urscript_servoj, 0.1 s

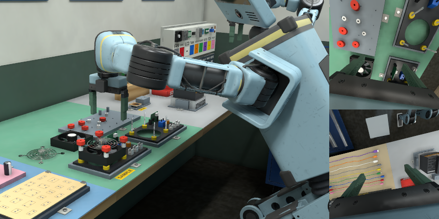R joints 45 126 4 102 128 -96 12, 376 -480 273, 0 0 -100, 0 100 0, 110. L joints 147 58 -107 102 -78 90 -48, 516 335 95, 0 0 -100, -100 0 0, 104. Torso joints 295. Base. Camera -185 1335 470, 43 -86 -28, -89 -46 4
servoj([0.7868, 2.1981, 0.0615, 1.7861, 2.2361, -1.6796, 0.2103]) # right
rq_move(0) # right
servoj([2.5603, 1.0178, -1.8702, 1.7839, -1.3584, 1.5687, -0.8349]) # left
rq_move(14) # left
set_torso([0.295])
set_base([0.000, 0.000, 0.0000])

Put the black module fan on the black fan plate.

servoj([2.5029, 0.9855, -1.8676, 1.5613, -1.3912, 1.5604, -1.0229]) # left
